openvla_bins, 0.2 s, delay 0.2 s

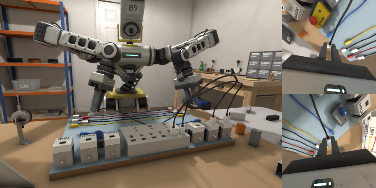R -164 52 530, -28 96 -3, -16 -8 -98, 15. L 235 35 664, 33 93 16, -70 12 70, 15. Base. Camera 285, 3 -97 -22

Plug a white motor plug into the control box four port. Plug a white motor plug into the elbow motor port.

136 127 122 115 148 112 0 130 126 120 107 110 134 0 128 128 128
